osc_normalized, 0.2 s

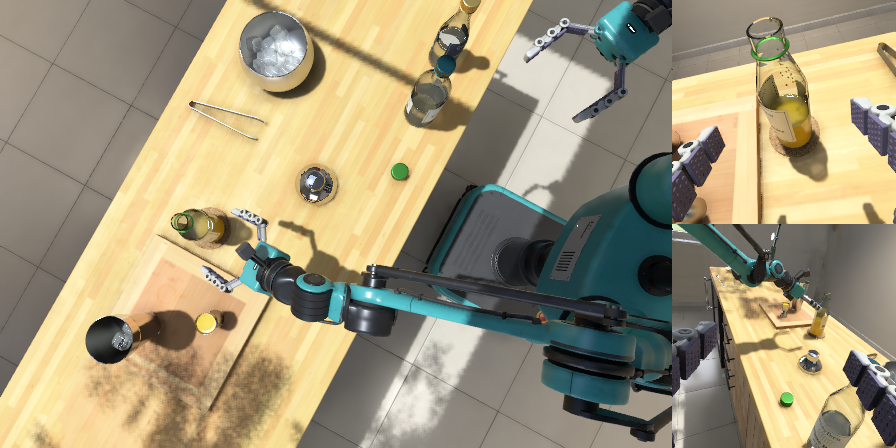R 427 -111 355, 43 89 -15, 90 -44 -6, 116. L 825 376 171, 85 1 -53, 1 -100 0, 116. Camera 600 288 1101, 4 -5 -100, -88 -47 -1

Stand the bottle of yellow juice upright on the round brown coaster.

done
